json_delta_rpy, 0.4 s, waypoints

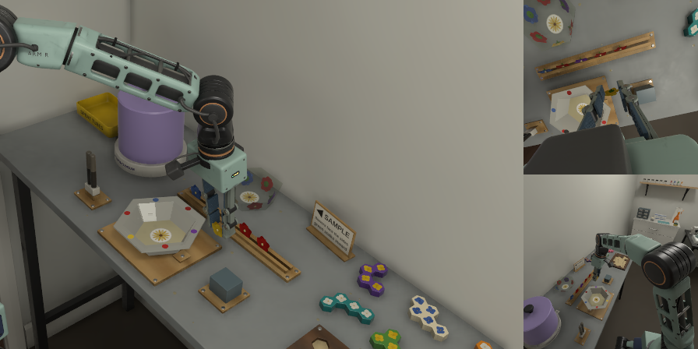R 430 -330 895, 14 -4 -99, -22 -98 1, 31. Base. Camera -395 -852 1724, 71 39 -59, 54 -83 11

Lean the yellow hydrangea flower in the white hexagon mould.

{"arm": {"position": {"x": -59.5, "y": 99.3, "z": -4.5}, "rotation": {"roll": -1.1, "pitch": -7.1, "yaw": 0.1}, "grip": 0.22}, "base": {"forward": 0.0, "left": -0.2, "turn_left": 0.0}}
